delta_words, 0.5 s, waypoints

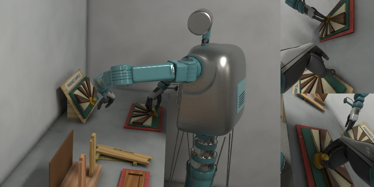R 131 712 1730, 1 100 1, -86 1 -51, 22, tips 14 28 124, 24 64 125, 6 65 125. L -160 666 1609, -41 88 26, -66 -8 -75, 26, tips 15 -18 124, 15 -75 126, 7 -44 74. Base. Camera 1529, 2 34 94, 100 -7 0

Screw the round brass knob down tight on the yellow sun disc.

R right 0 cw 26 close 15t501510497i498493498m500494498 L right 0t500500500i500500500m500500499 B500500500
